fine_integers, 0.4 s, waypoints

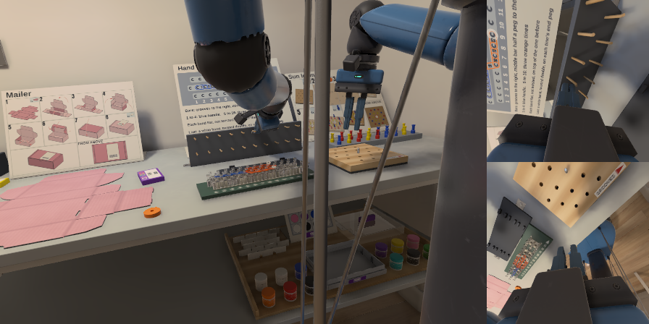R 425 -61 132, 0 12 -99, -39 -91 -11, 12. L 646 153 100, 80 19 -56, -52 -22 -82, 1. Base. Camera -223 172 250, 96 4 -28, 2 -100 -8
42543,-6111,13168,-29631,6006,287,1200,64564,15273,9986,-18568,13320,-7915,117,0,0,0

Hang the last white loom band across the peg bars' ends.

42572,-6099,13194,-29631,6006,287,1200,64295,15211,10221,-19506,14016,-7096,504,-8,1,5
